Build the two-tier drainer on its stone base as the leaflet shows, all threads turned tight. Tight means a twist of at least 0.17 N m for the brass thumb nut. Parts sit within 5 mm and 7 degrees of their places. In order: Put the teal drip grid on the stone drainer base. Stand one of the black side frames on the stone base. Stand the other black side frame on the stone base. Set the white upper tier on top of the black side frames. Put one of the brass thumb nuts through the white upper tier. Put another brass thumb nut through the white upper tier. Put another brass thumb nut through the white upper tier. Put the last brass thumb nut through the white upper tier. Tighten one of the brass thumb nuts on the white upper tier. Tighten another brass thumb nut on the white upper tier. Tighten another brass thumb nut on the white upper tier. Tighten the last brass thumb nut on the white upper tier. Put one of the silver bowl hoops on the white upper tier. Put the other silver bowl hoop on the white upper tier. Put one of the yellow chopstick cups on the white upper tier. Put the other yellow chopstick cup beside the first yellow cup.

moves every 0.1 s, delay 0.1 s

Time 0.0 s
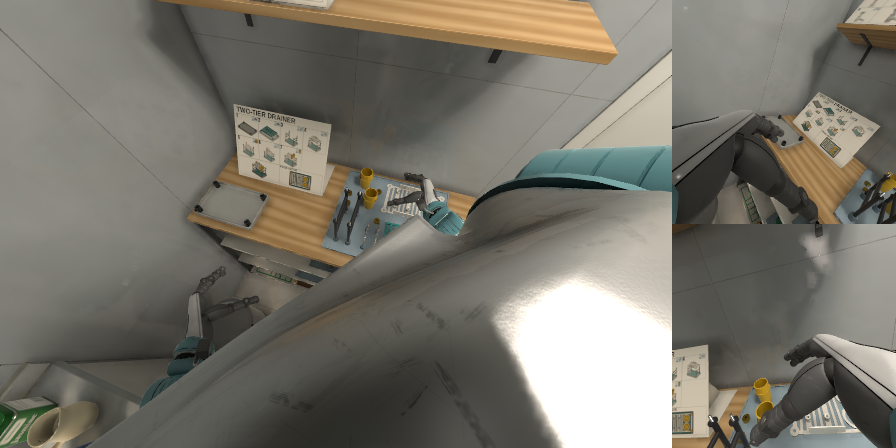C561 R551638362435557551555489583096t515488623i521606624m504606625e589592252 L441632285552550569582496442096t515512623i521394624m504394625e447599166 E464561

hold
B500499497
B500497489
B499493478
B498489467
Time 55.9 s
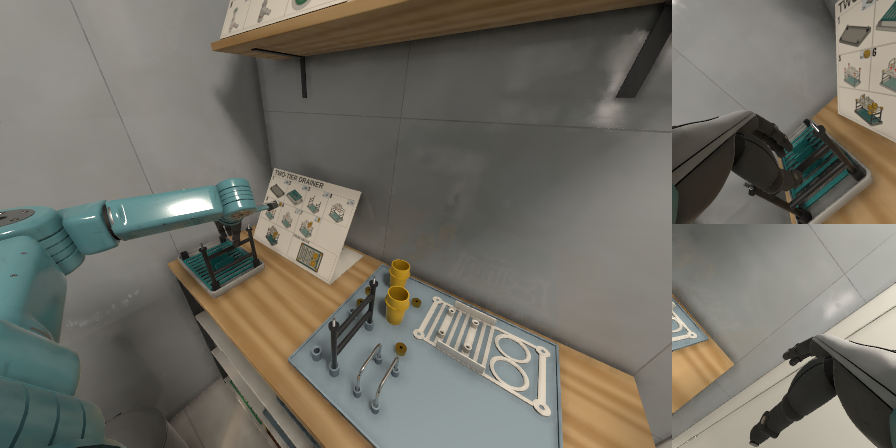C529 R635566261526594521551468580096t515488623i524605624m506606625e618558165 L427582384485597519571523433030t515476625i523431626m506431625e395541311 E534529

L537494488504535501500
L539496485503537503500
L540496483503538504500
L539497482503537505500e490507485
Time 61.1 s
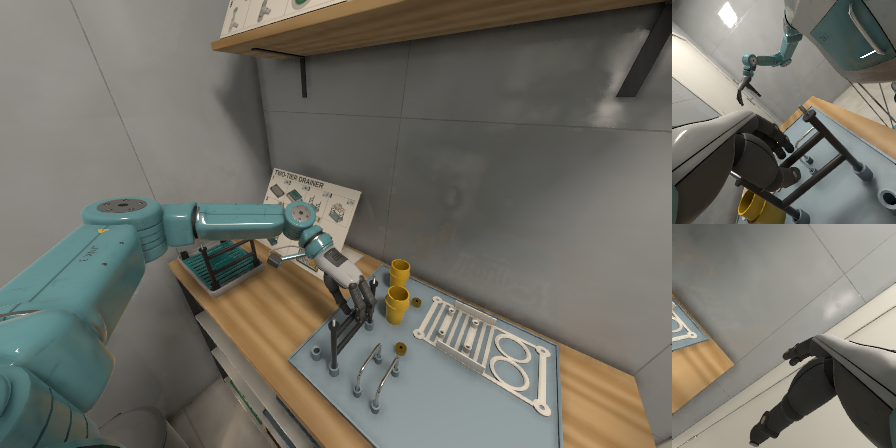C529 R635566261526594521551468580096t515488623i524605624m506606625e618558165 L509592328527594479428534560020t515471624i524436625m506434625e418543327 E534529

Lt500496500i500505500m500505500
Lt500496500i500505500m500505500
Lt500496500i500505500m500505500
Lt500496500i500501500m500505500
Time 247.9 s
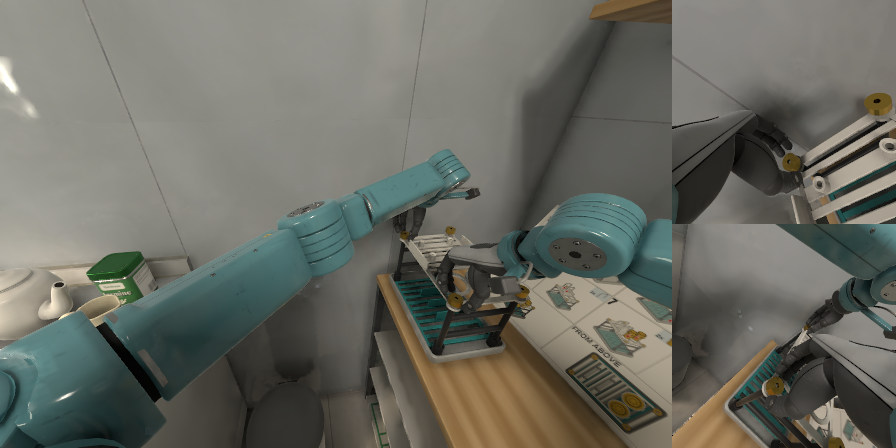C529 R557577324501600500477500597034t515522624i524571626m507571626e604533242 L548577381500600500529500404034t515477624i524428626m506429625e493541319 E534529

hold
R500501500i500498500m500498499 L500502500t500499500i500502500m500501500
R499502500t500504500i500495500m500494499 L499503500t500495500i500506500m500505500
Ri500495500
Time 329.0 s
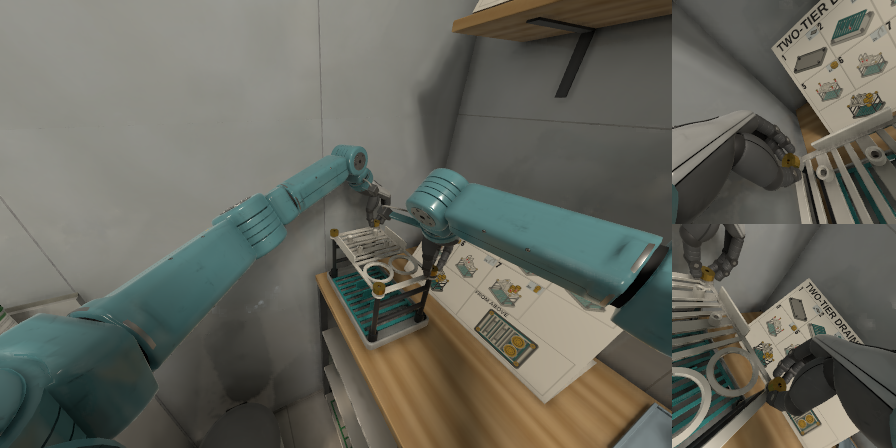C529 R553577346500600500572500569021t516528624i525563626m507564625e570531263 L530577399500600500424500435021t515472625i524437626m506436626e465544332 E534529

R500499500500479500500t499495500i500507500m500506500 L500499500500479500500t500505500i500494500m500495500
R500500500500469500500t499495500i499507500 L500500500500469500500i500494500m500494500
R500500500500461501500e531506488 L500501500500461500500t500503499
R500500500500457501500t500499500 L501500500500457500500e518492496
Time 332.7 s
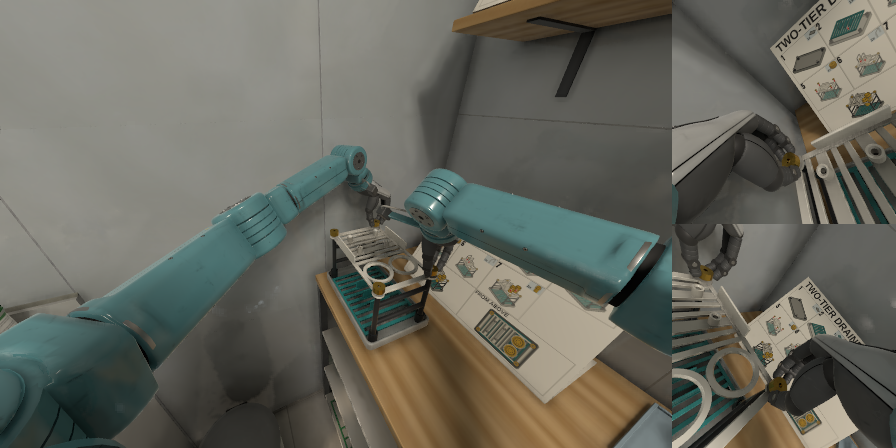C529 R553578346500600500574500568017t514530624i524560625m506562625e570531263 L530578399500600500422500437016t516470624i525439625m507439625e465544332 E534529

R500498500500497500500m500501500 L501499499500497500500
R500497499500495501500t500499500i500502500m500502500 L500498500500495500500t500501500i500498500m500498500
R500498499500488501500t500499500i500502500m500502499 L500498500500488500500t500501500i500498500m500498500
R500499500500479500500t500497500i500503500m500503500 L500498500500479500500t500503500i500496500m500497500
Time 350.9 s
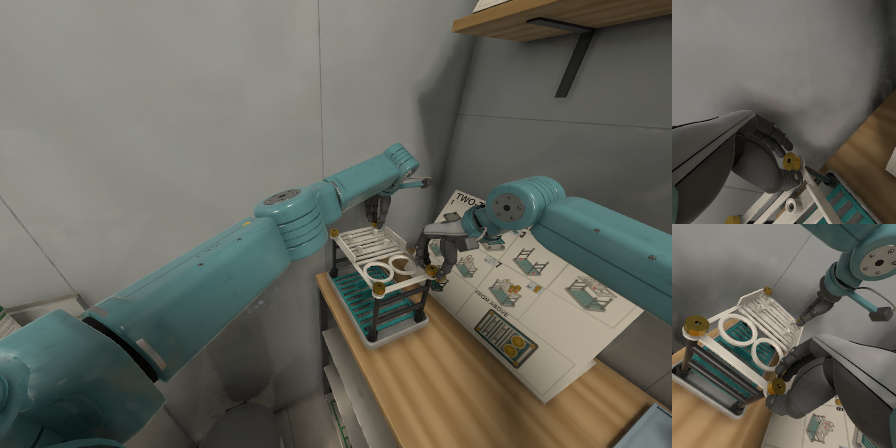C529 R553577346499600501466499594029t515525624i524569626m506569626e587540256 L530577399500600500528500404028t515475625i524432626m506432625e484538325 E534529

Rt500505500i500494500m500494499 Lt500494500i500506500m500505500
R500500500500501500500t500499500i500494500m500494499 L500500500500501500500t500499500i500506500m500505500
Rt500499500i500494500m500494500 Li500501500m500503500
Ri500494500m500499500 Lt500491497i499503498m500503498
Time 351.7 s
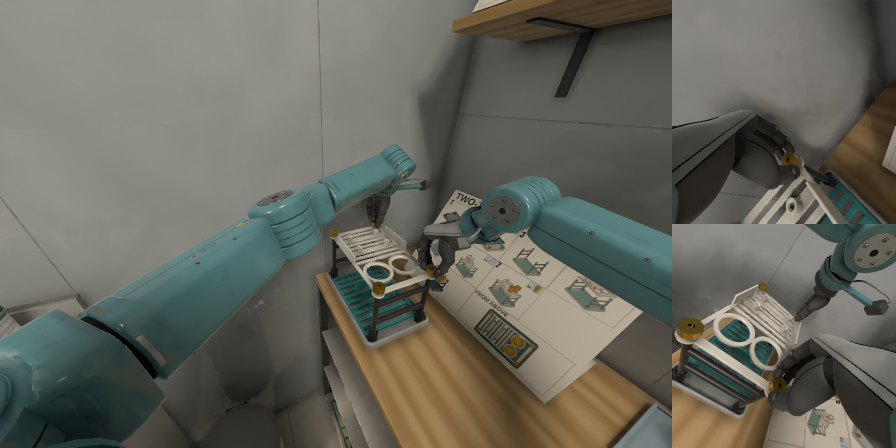C529 R553578346499600500476500597017t515530624i524561626m506562625e587539256 L530578399500600500518500402016t516468624i524438625m506437625e481540327 E534529

R500500500500540500500t502511497i499494498 L500500500500540500500
R500500500500544500500 L500500500500544500500
R500500500500545501500 L500500500500545500500e476503506
R500500500499545501500t502512496i498493497 L500500500500545499500
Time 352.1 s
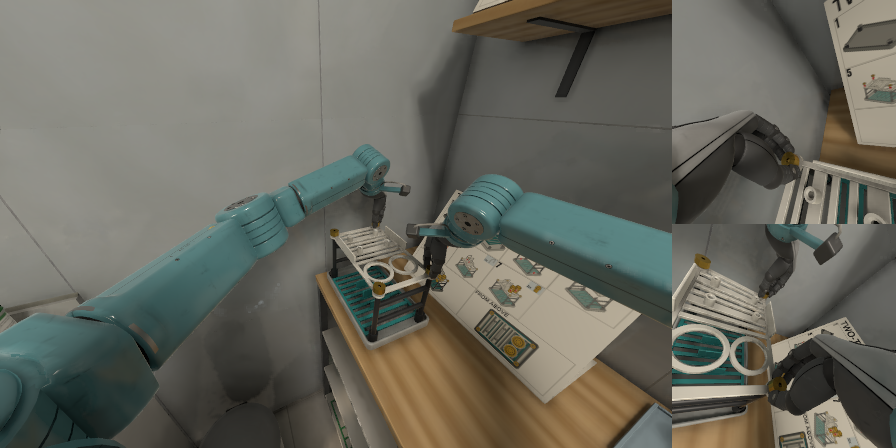C529 R553578345499600500525500597016t515530624i524561626m506562625e584534258 L530578398499600500469500405016t516468624i524437625m507437625e466544332 E534529

R500500500499542500500t502514496i498492497e460492514 L500499500500542499500
R500500500500527500500t502516495i498491497m499492497 L501499501500527499500
R500499499t502517495 L501499500
R500500499500502500500t502511497i499494498m500494498
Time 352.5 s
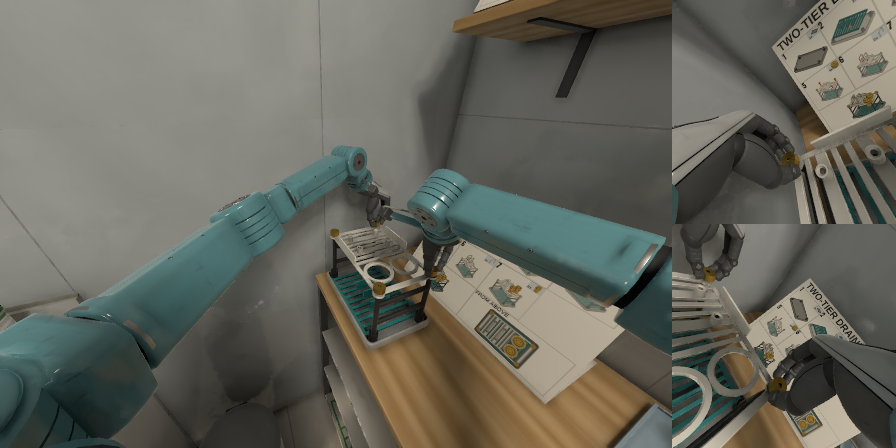C529 R553578346499600501573500568016t514530624i524561625m506562625e571531263 L530578399501600500423501437016t516469624i524438625m507437625e464544332 E534529

Rt502512497i499493498
Rt502514496i498492497m500493497
Rt501508498i499495498m500495498 Lt500486496i499507498m500506498
Rt500503499i499498499m500498499 Lt500495499i500502500m500502500
R500499500500499500500t500499500i500501500m500501500 L501499500500499501500t500501500i500499500m500499500
R500498500500497500500t500499500i500501500m500501500 L501499500500498501500t500501500i500499500m500499500
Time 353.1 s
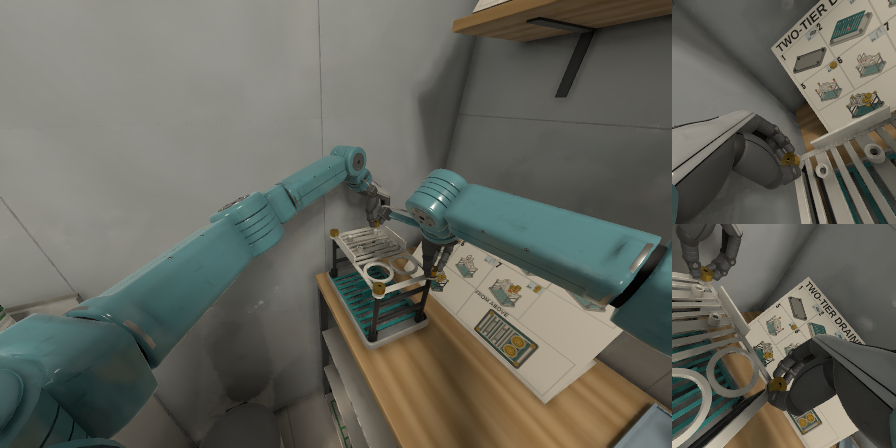C529 R553578346499600501574500568018t514529624i524562625m506563625e570531263 L530578399501600500423501437017t516470625i524437626m507437625e464544332 E534529

R500498500500495500500t500498500i500502500m500502500 L501498500500495500500t500501500i500498500m500498500
R500498500500488500500t500498500i500502500m500502500 L500498500500488500500t500501500i500497500m500497500
R500499500500479500500t500494500i500507500m500507500 L500499500500479500500t500505500i500494500m500494500
R501500500500469500500t500495500i500507500 L500500499500469501500t500506499
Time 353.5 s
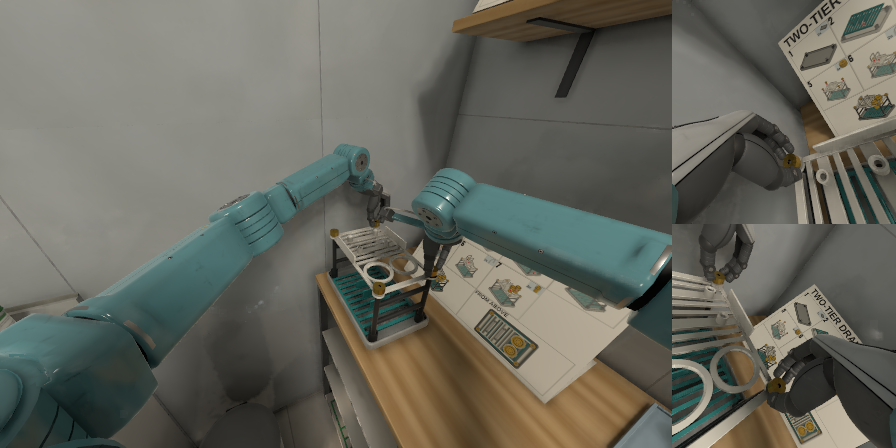C529 R553577346499600500564500577023t514527624i524564625m506565626e573531262 L530577399500600500432500427023t516472625i524435626m507434625e464543332 E534529

R501501500500461500500t501497500m500504500 L500501500500461501500i500496500
R500500500500457501500 L500500500500457500500t499502500
R500500500500457501500 L501500500500456500500
R500500500501459500500e514510493 L500500500501459500500
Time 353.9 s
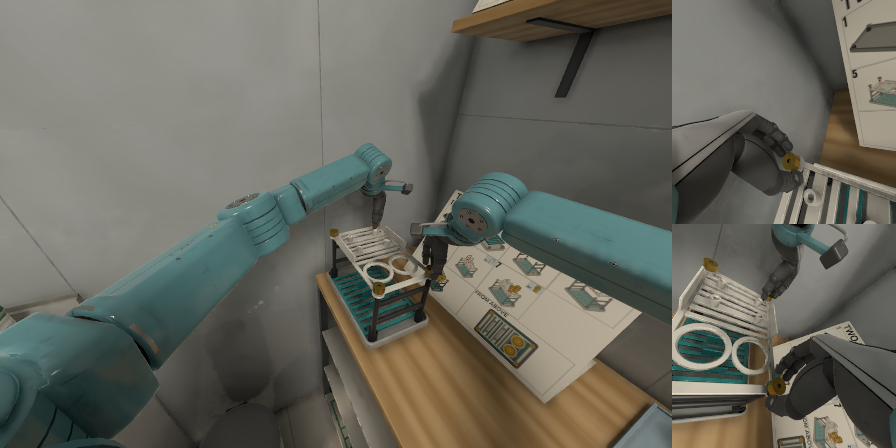C529 R553577346499600500512500599032t515523624i524570625m506570626e584534258 L530577399500600500481500402033t516478624i524430626m507430625e467543332 E534529

R501500500501462500500 L500500500501462500500t500499500
R501499500501473500500 L500500500500472500500
R500500500501487500500 L500499499500487500500
hold
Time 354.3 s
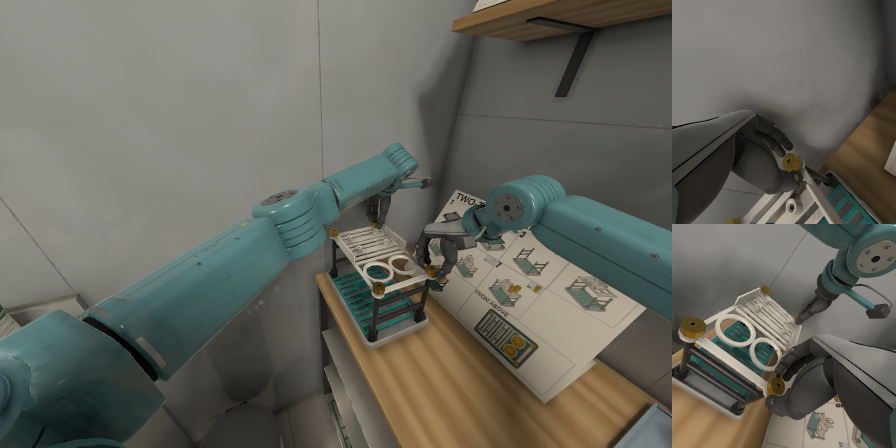C529 R553577346499600500469499595032t515523624i524570625m506570626e588538256 L530577399500600500526500403032t515477625i524430626m507430625e483539326 E534529

hold
Rm500499500 L501501500t500498500i500501500m500501500
R501502500t500504500i500495500m500494500 L501502500t500494500i500506500m500505500
R500503500 L500503500
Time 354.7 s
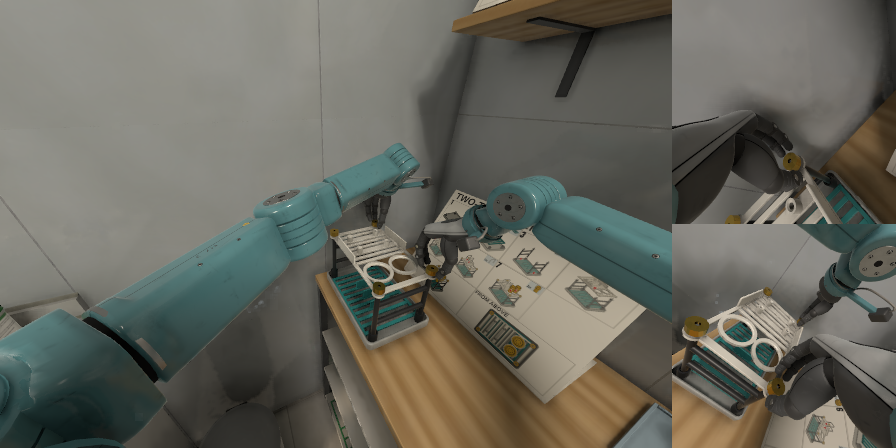C529 R553577346499600501466499594032t515523624i524570625m506570626e588539256 L530577399500600500529500404031t515476625i524430626m507430625e483539325 E534529

Rt500504500i500495500m500494500 Lt500494500i500506500m500505500
R500501500499501500500t500503500i500495500m500494500 L500500500500501500500t500495500i500506500m500505500
Rt500503500i500495500m500494500 L500500500t500495500i500506500m500505500
Rt500503500i500495500m500494500 Lt500497499i500502499m500502499
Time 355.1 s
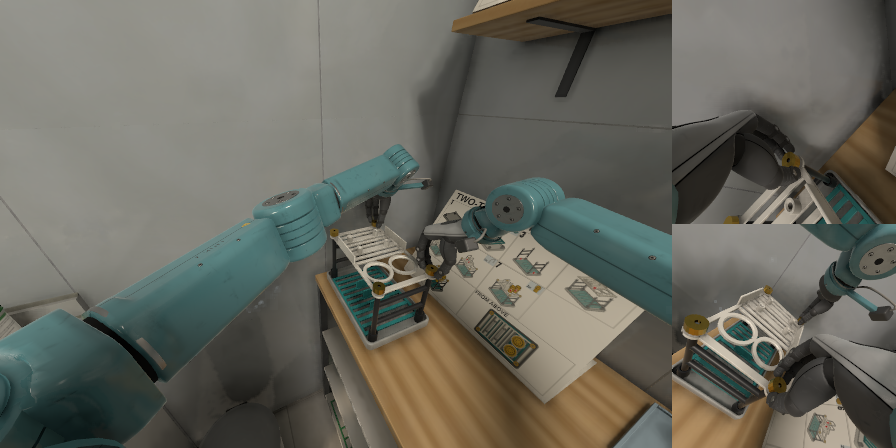C529 R553578346499600500466499594021t515527624i524564625m506563626e588539256 L530577399500600500528500404019t515470625i524437626m507436626e483539325 E534529

Rt500499500i499495500m500500499 Lt501490497i499505498m500504498
R500500499500502500500t500501500i499499500m500497499 L501500500500502500500t501483494i498508497m499507496
R500500499500510500500t500507499i499497499m500494498 L500500500500511500500t501481493i498509497m499508496
R500500500500520500500t501514497i499494498m500491497 L500500500500521500500t501481494i498510497m499509497e471504514
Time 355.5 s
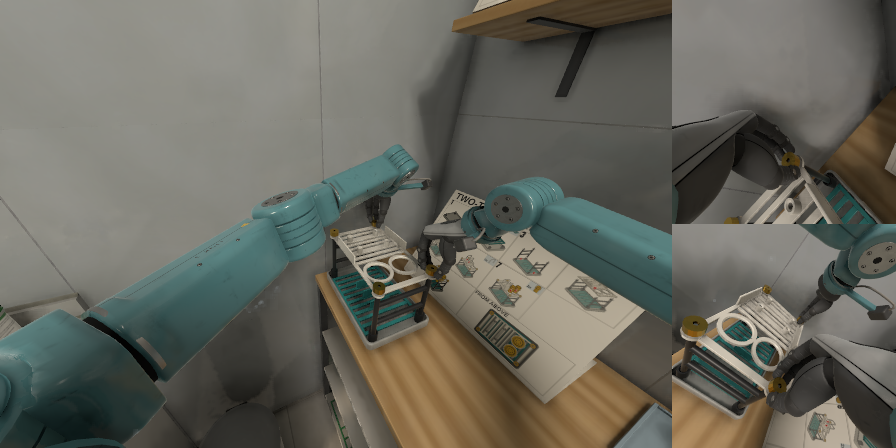C529 R553578346499600500469499595019t515527624i524561626m506562626e587539256 L530578399500600500525500403017t515469624i524438625m506437625e483539326 E534529

R500500500500532500500t502519495i498490497m499488495 L500499500500531500500
R500500499499541500500t502515495i499492497m499490495 L500499500500540500500
R500500499499544500500t501513497i499494498m499491496e481485509 L500500500500544500500
R500500500500545500500t501514496i499492497m500490496 L500500500499545500500
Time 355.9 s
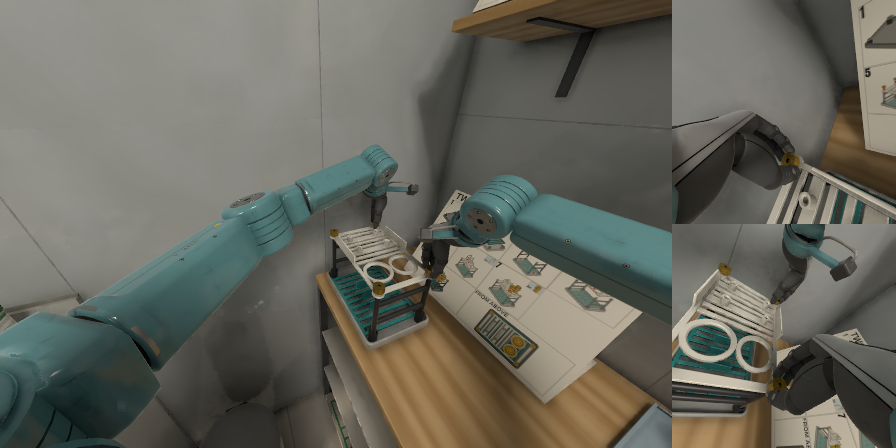C529 R553578345499600500518500598016t515530624i524560625m506561626e586535257 L530578399499600500476500403016t515469624i524438625m506438625e469542331 E534529

R500499500500545500500t501516495i498492497m500490495 L500499500499545500500
R500499500500542500500t502517494m500489495 L500500500500542499500
R499499499500527499500 L500500500501527499500
hold
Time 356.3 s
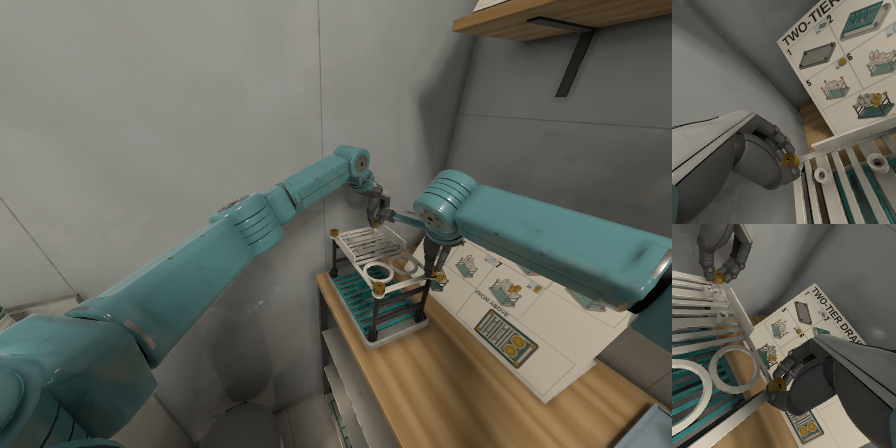C529 R553578346499600501571500571016t515529624i524560625m507561626e573532262 L530578398500600500425500434016t515469624i524438625m506438625e463544332 E534529

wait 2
Rt500509498i499496499m499495498 Lt501490498i499504499m500504499
Rt499500500i500499500m500499500 L500499500t500500499i500500501m500501500
R499498500499498501500t500499500i500501500m500501500 L500498500500498501500t500501500i500499500m500499500
R500497500500495501500t500498500i500501500m500501500 L500498500500495500500t500501500i500499500m500498500
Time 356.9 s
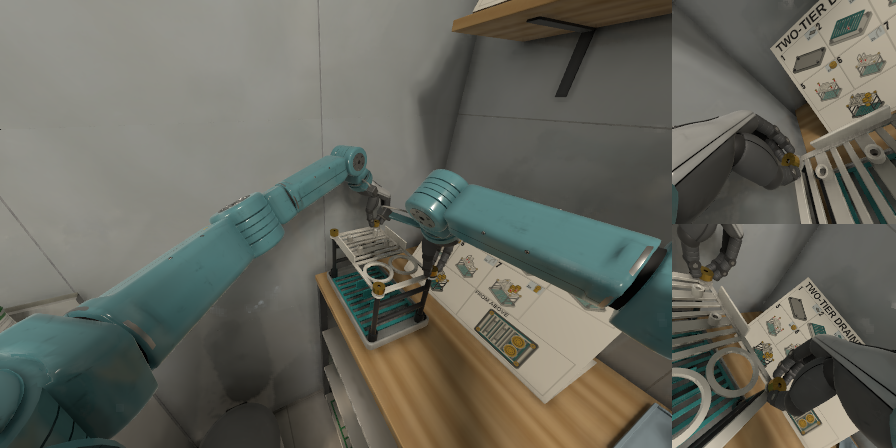C529 R553578345499600501573500568017t515529624i524561626m506561626e570532263 L530578399500600501423501437018t515470625i524438626m506437626e464544332 E534529

R500498500500488500500t500498500i500502500m500502500e513496494 L500498500500488500500t500501500i500498499m500497499
R500499500500479500500t500497500i500503500m500502500 L500499500500479500500t500502500i500497500m500497500
R500500500500468500500t500495500i500507500m500509499 L500500500500469500500t500506500i500493500m500494500
R500501500500460500500t500497500m500509498 L500501500500461500500t500505500i500494500e507494499
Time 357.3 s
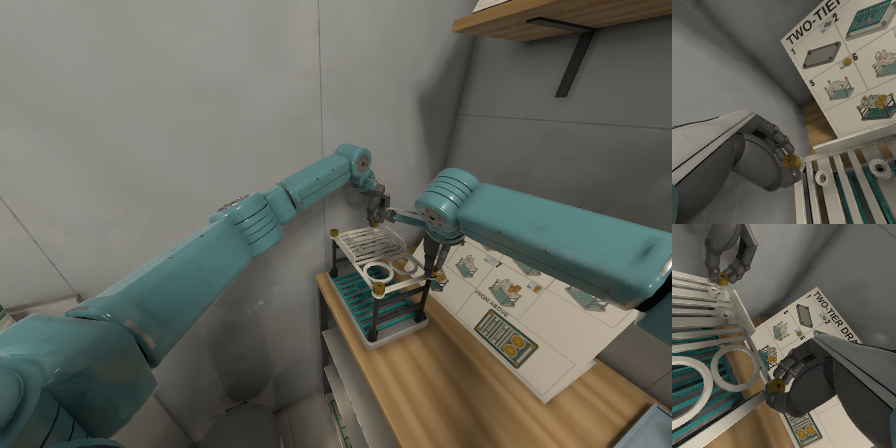C529 R553577346499600500560500580022t515526624i524563626m506564626e575531261 L530577399500600500435500424022t515473625i524436625m506435625e463544332 E534529

R501501500501457500500i500505500m500506499 L501500500500457500500t500503500m501496500
R501500500501457500500m500501500 L500499500500456500500
R501500500500459500500 L500500500500458500500
R500500500500462500500 L500500500500462500500
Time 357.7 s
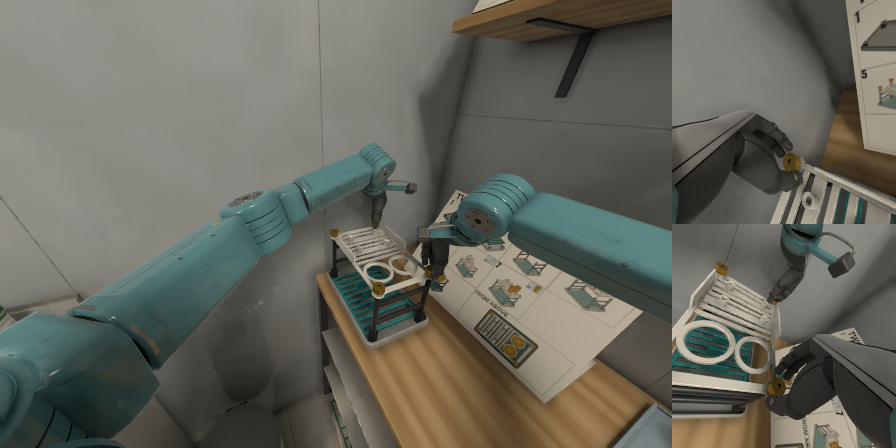C529 R553577346499600500512500599032t515523624i524570626m506572625e587535257 L530577399500600500481500402032t515477625i524430625m506430625e470541331 E534529

R500500500501473500500m500499500 L500500500500473500500
R501500500501487500500e500501501 L500500499500487500500
R500500500
hold
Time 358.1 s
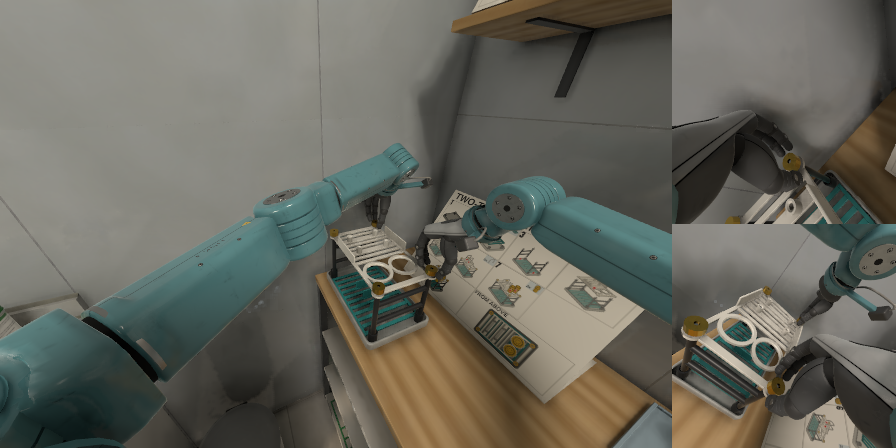C529 R553577346499600501466499594032t515523624i524570626m506571625e587539256 L530577399500600500528500404032t515477625i524430625m507429625e484538325 E534529

Ri500498500m500499500 Lt500497500i500501500m500501500
R500501500t500504500i500494500m500495500 L501501500t500493500i500505500m500505500
R500502500 L500502500
Rt500504500i500494500m500495500 L500503500t500494500i500505500m500505500
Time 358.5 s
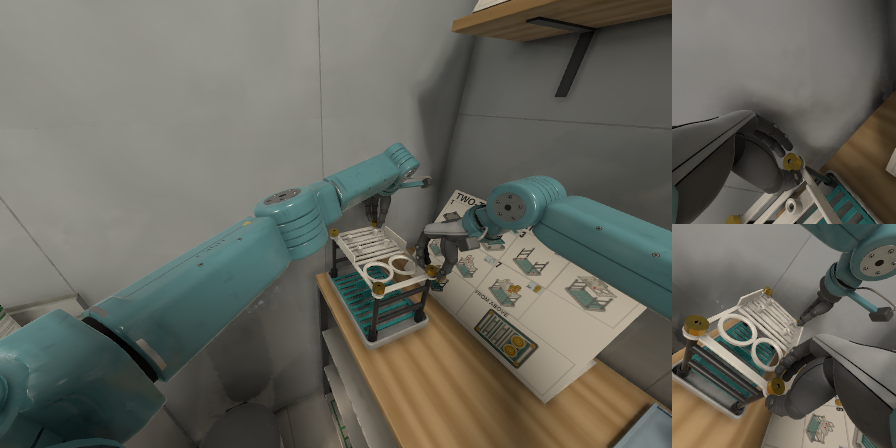C529 R553577346499600501465499594031t515523624i524569626m506570625e588538256 L530577399500600500529500404031t515476625i524430625m507430625e484538325 E534529

R500501500500501500500t500504500i500494500m500495500 L500501500500501500500t500495500i500506500m500505500
R500501500i500494500m500495500 L500500500t500500499i500505500m500505500
Rt500499500i500493500m500495500 Lt500498500i500501500m500501500
R500501500499501500500i499499499m500495500 Lt501491497i499503498m500503498
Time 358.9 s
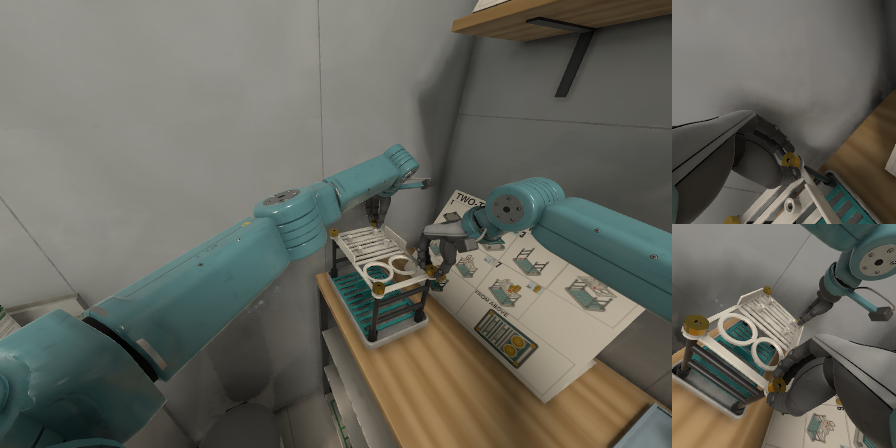C529 R553578346499600501466499594020t515527624i524562626m506563626e588539256 L530577399500600500528500404019t515471625i524437626m507436626e483539325 E534529

Rt500506499i499496499m500498499 L500500500500501500500t501483495i499506498m499506497
R501500499500507500500t501514497i498494498m500496498 L500500500500507500500t502479493i499509497m499509496
R501500499500516500500t502520495i498490497m499493496 L500500500500516500500
R500500500500527500500i498489496m499492496 L500500501500527500500t501482494
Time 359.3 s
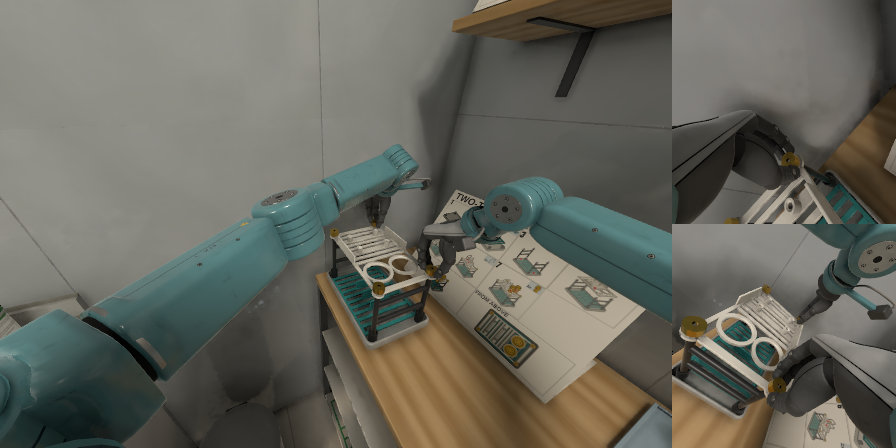C529 R553578346499600500470499595018t515528624i524560626m506562626e588538256 L530578399500600500524500403017t515469624i524437625m506436625e481539326 E534529

R500500500499537500500t502518495i498487496m499490496 L500500501500537500500t501482494e459506513
R500500500499543500500 L500500500500543500500
R500500500500545500500i497488496 L499500500500545500500
R500500500500545500500e469490513 L500500500500546499500
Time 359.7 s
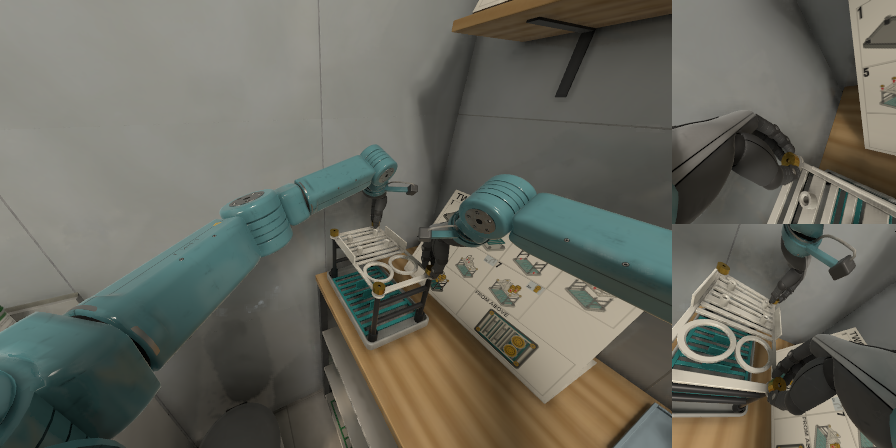C529 R553578346499600500519500598016t515530624i525560626m506561625e585534257 L530578398499600500475500403016t515469624i524438625m506437625e467542332 E534529

R500500500500545500500 L500499501500545499500
R500500499500533500500 L500499501500533499500
R500500499500516500500 L501500500500516500500
hold
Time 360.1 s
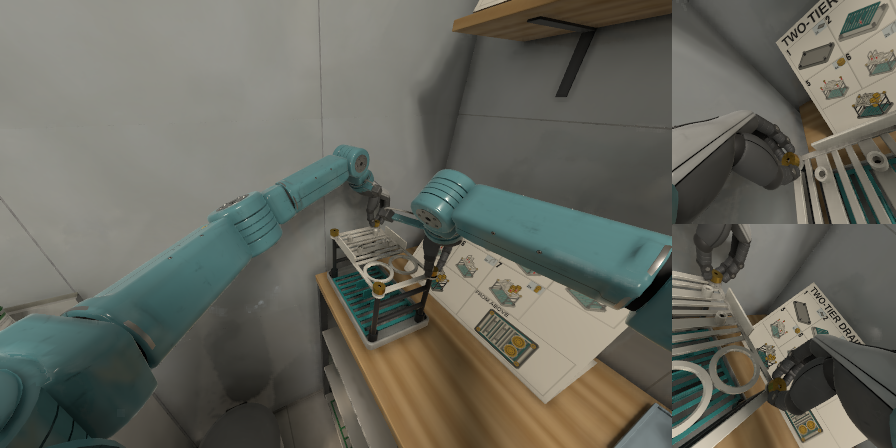C529 R553578346499600501568500573016t515529624i524559626m506561625e572531263 L530578399500600500428500431016t515469624i524438625m506437625e463544332 E534529

hold
Ri498489496m500492496 L501499500m500507497
Rt501509498i499495498m500496498 Lt500491498i499504499m500503499
R500500500500498500500t500499500i500501500m500500501 L501499500500499500500t500501500i500499500m500499500
R500499500500497500500m500501500 L501498500500498500500
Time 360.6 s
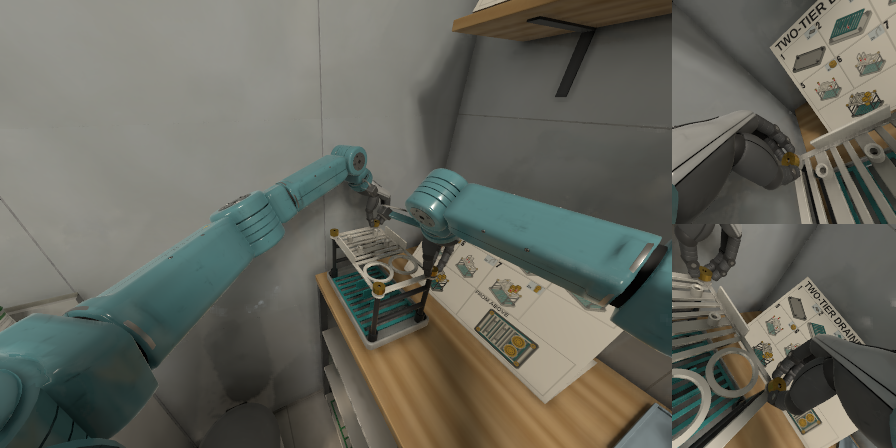C529 R553578345499600501574500567016t515529624i525560626m506561625e570531263 L530578399500600500423500437017t515469624i524438625m506437625e464543332 E534529

R500498500500495501500t500498500i500501500m500502500 L501498500500495500500t500501500i500498500m500498500
R500498500500488501500t500498500i499502500m500502499 L500498500500488500500t500501500i500498500m500498500
R500499500500479500500t500497500i499503500m500503500 L500499500500479500500t500502500i500496500m500497500
R500500500500469500500t500494500i499511499m500507500e527500489 L500500499500469500500t500506499i500494500m500495500
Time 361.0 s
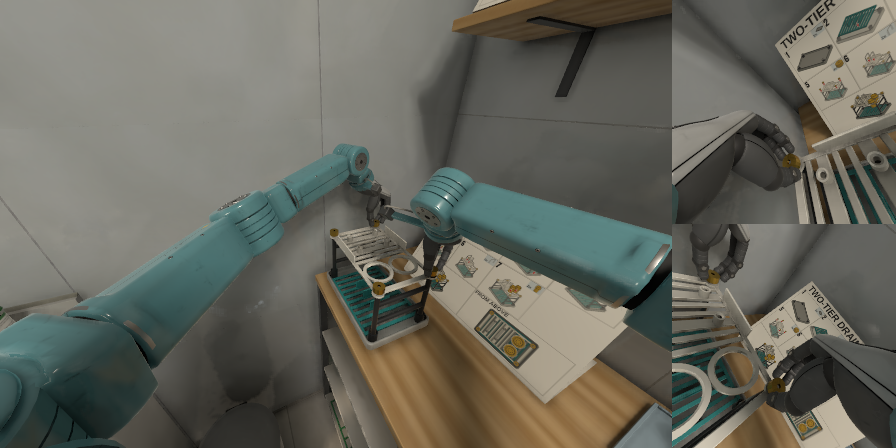C529 R553577345499600501567501574021t515527625i524562626m506563626e573531262 L530577399500600500429500430022t515472625i524436625m506435625e463543332 E534529

R500500500500461500500t500496500i500508499 L500501500500461500500t500505499
R500500499500457500500t500498500m501505500 L500500500500457500500t500503500
R500500500501456500500i500501500 L501500500500456500500m501499500
R501500500501459500500t500501500 L500499500500459500500
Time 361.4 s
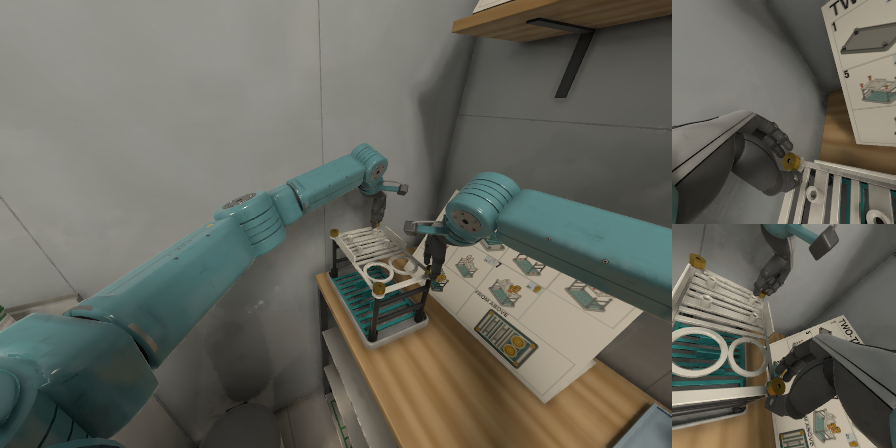C529 R553577346499600500528500596032t515522625i524570625m506569626e584533258 L530577399500600500466500406031t515476624i524430625m506430625e467543332 E534529

R501500500501462500500 L500500500500462500500i499500500
R500500500500472500500 L500500500501472500500
R500500500500487500500
L499500500500497500500
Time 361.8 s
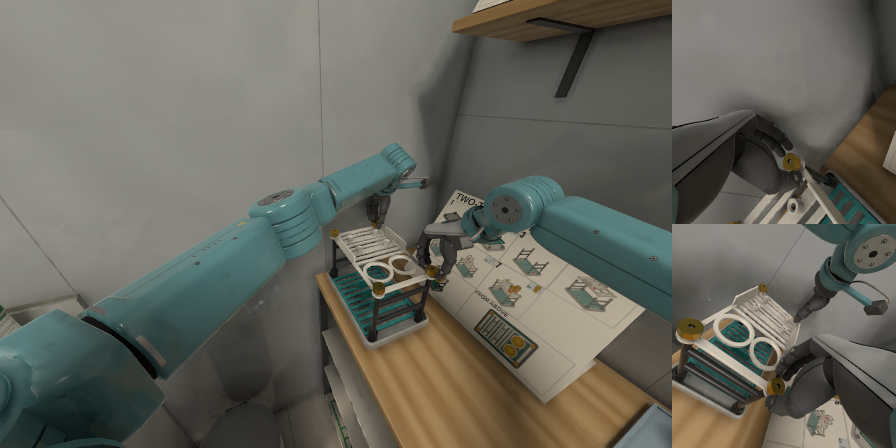C529 R553577346499600500468499595032t515523625i524571626m507571626e587539256 L530577399500600500526500403032t515477625i524430625m507430625e482539326 E534529

L499500500
hold
hold
hold
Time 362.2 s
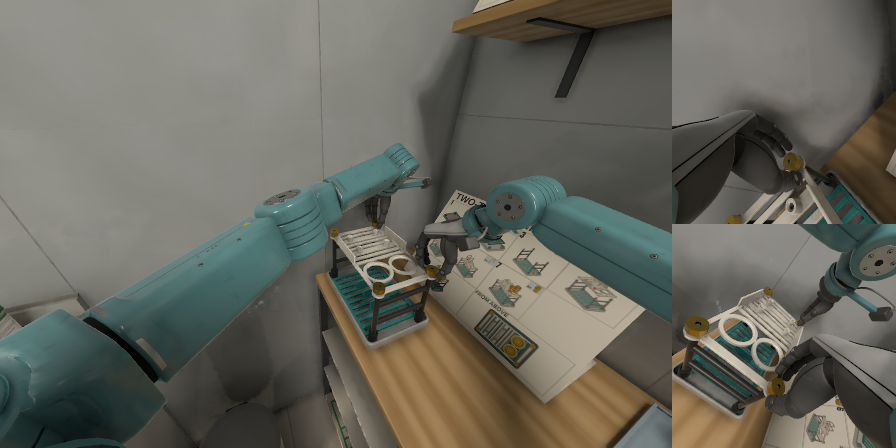C529 R553577345499600500466499594032t515523625i524571626m507571626e587539256 L530577399500600500529500404032t515477625i523430625m507430625e484539325 E534529

R500502500t500504500i500496500m500496500 L500501500t500496500i500503500m500503500
Rt500506500i500494500m500494500 L500502500t500494500i500504500m500505500
R500502500 L500502500i500504500
Rt500505500i500494500m500494500 L500501500500501500500t500495500i500504500m500505500
R500500500500501500500t500500499i500494500m500494500 Lt500495500i500504500m500505500
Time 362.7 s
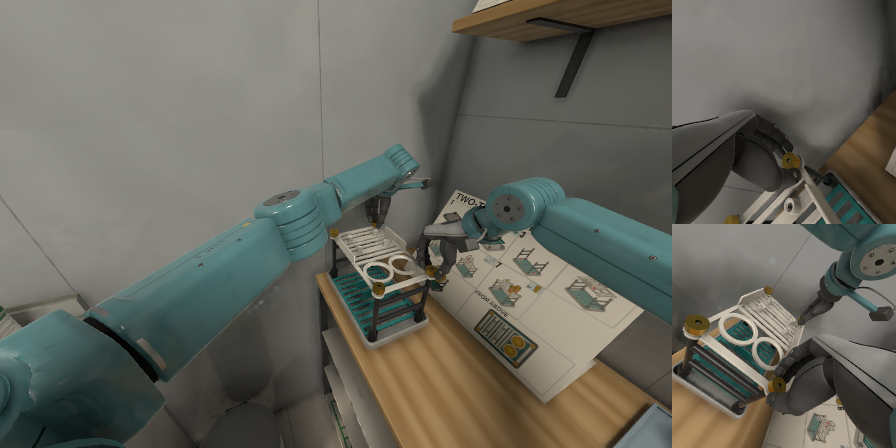C529 R553578345499600500466499594023t515528625i524566626m507566626e588539256 L530578399500600500528500404023t515472625i523433625m507434625e484539325 E534529

Ri500494500m500494500 Li500504500m499500500
Rt501504499i500498499m500498499 L500501500500501500500t500499500i501500500m500501500
R500501500500502500500t501511498i499497499m500497498e501496499 L500501500500502500500t501493498i500502500m500503499
R500501500500510500500t502516497i499495498m499495497 L500501500500510500500t501488496i499504498m500507497
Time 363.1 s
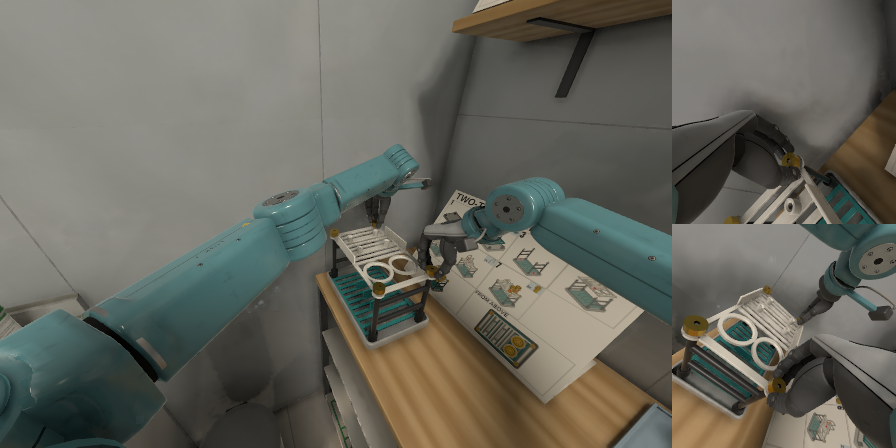C529 R553578346499600500467499594020t515527624i524562626m507562626e588539256 L530578399500600500527500404020t515470625i524436626m506435626e483539325 E534529

R500500500500520500500t502517496i499494498m499494497 L500500500500520500500t501485495i499507498m499508497e472503513
R500500501499532500500i499492498m499492497 L500500501500532500500
R500500500499540500500 L500500500500540500500i499507498
R500500500500544500500 L500500500500544500500t501485496
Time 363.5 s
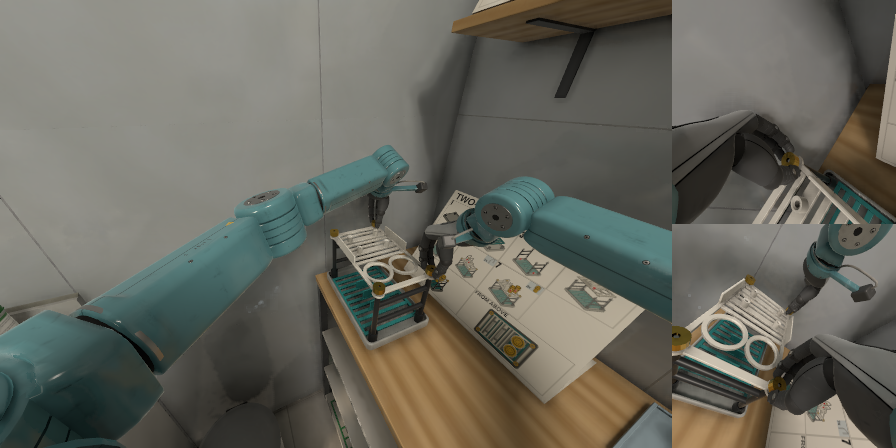C529 R553578346499600500487500599017t515530624i524562626m506562625e587536256 L530578399500600500507500400017t515469624i524436625m506436625e473541330 E534529

R500500501500545500500 L500500501500545500500t500486496
R500500501500545500500e465490514 L500500501499545500500
R500500500500542500500 L500500501500542499500
R500500500500527500500 L501500500501527499500
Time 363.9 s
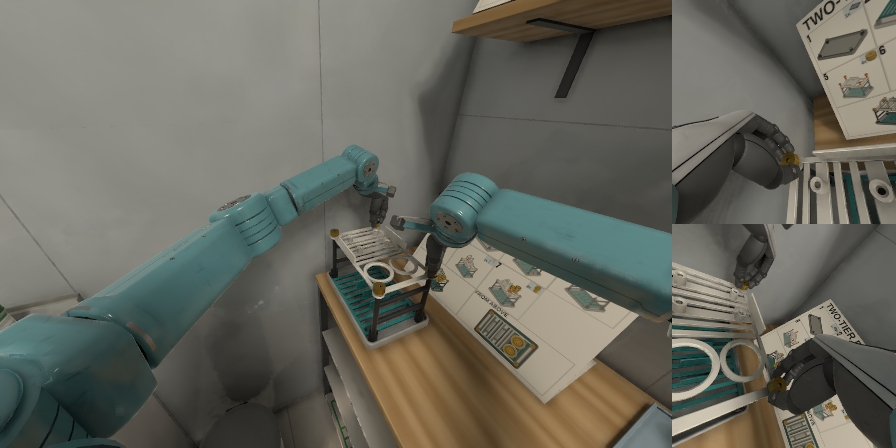C529 R553578346499600500555500584017t514530624i524561626m506562626e577531261 L530578399499600500440499420016t517468624i524437625m505437625e463544332 E534529

hold
R501500499500502500500 Lt497486495m501505498
hold
hold
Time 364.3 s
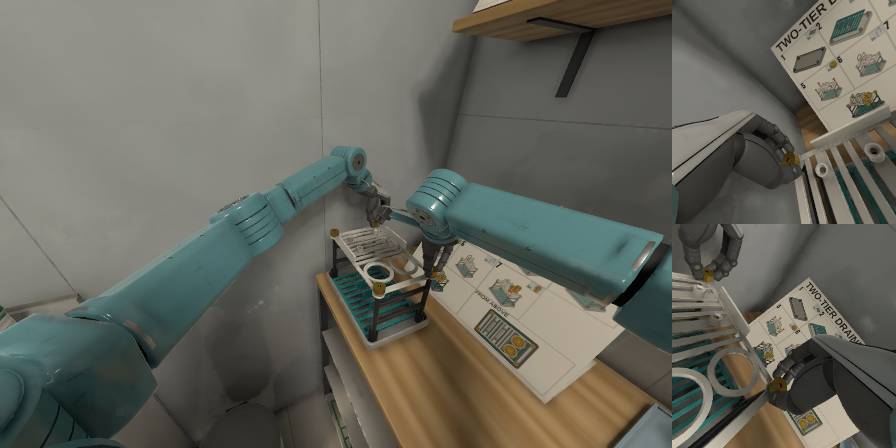C529 R553578346499600501573500568017t513530624i524561626m506563626e570530263 L530578399501600501423501437016t518469624i524437625m505438625e463544332 E534529

Rt504511497i499495498m500493497 Lt497489497i499505499m500504499
R501500500500499501500t501504499i500498499m500498499 L501499500t499496500i500502500m500501500
R500499500500498501500t500499500i500501500m500501500 L501498500500498501500t500501500i500499500m500499500
R500498500500495500500t500499500 L501498500500495501500t500501500i500498500m500499500
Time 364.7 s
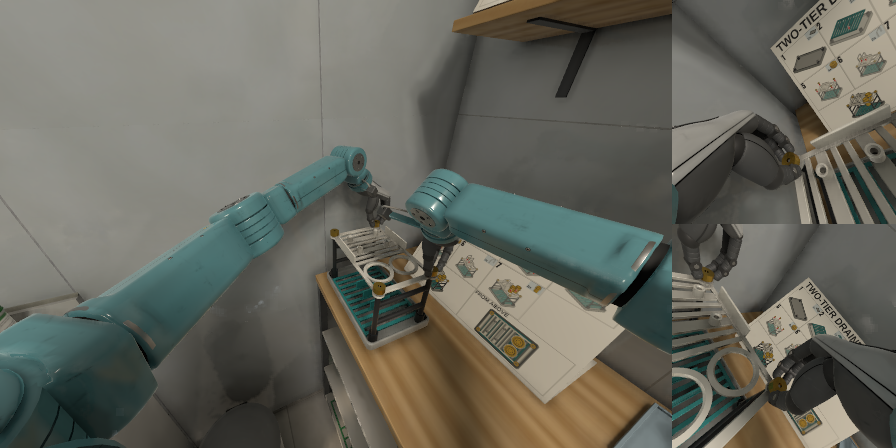C529 R553578346499600501573500568018t513529624i524561626m506563626e570531263 L530578399501600501423501437017t518469624i524437625m506438625e464544332 E534529

R500498500500488500500t500499500i500502500m500502500 L501498499500488500500t500501500i500497500m500498500
R500499500500480500500t500498500i500502500m500503500 L500499500500479500500t500501500i500497500m500498500
R501500500500470500500t501495500i500507500m500506500 L500500500500470500500t500505500i500495500m500494500e499496501
R501500500500462500500t501494500i499508500 L500500500500463500500t499506499m500494500
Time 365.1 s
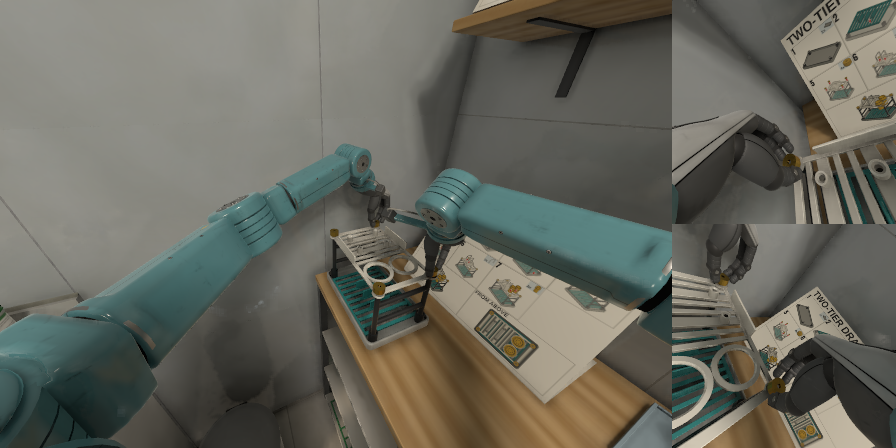C529 R553577346499600500560500580022t513527625i525563626m506565626e575531261 L530577399500600500435500424022t517472625i524434625m506435625e463544332 E534529

R500500499500459500500t502497500i499506500e528507487 L500500500500459500500t498504499
R500500500501459500500 L501500500500459500500
R500500500501459500500m500500499 L500500500500459500500t499500500
R501500500500462500500m500500499 L500500500500461500500
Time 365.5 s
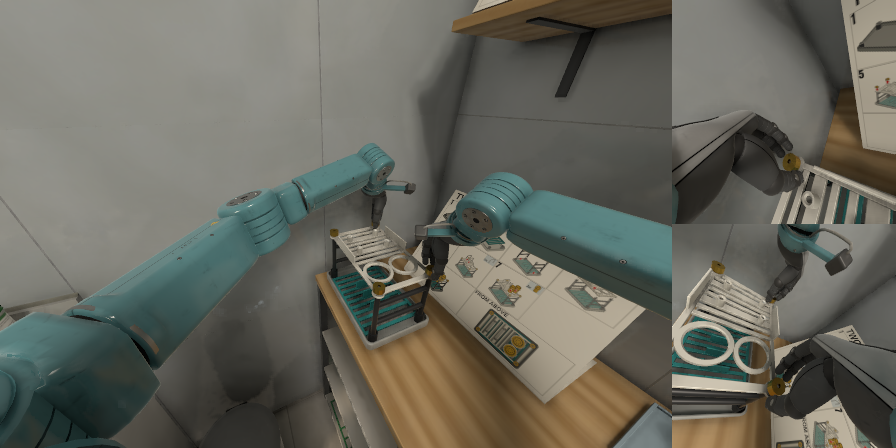C529 R553577345499600500507500600033t514523625i524571626m506570626e586534257 L530577399500600500486500401032t516477624i524430625m506430625e469541331 E534529

R500500500500476500500 L500500499500475500500
R500500500501491500500 L500500499
hold
R500500500500500500500
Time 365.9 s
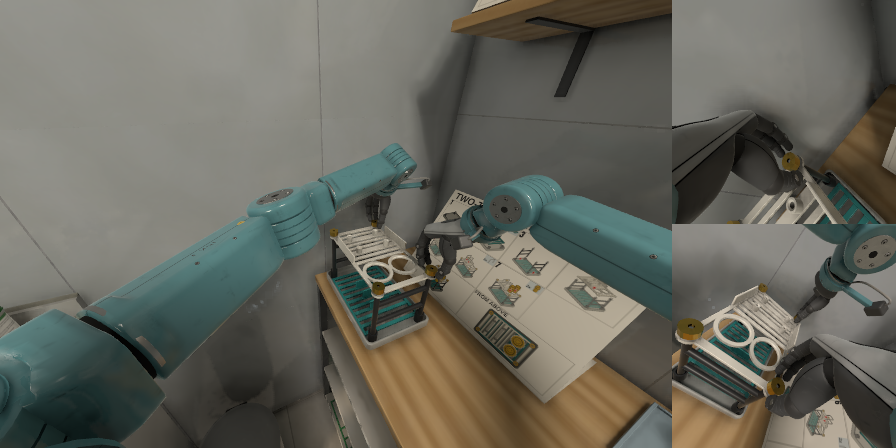C529 R553577346499600501471499596032t515523625i524571626m506570625e588538256 L530577398500600500523500403032t516477624i524430625m506430625e481539326 E534529

hold
hold
R500502500t500504500i500496500m500498500 L500501500t500497500i500502500m500503500
R500503500t500506500i500494500m500495500 L500502500t500495500i500505500m500505500
